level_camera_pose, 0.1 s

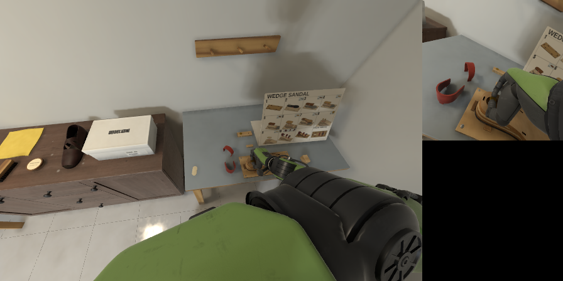R 210 667 290, -17 98 4, -9 -6 99, 2, tips 18 34 106, 19 58 108, 7 44 64, -10 43 57. Base. Head -22 58. Camera 731, 0 85 53, 100 0 0
R553667322483598504491494599002t500500500i500500500m500500500r500500500 B500500500 E500500

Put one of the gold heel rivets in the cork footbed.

R553667322483599504491494599000t499503499i501494497r500500501
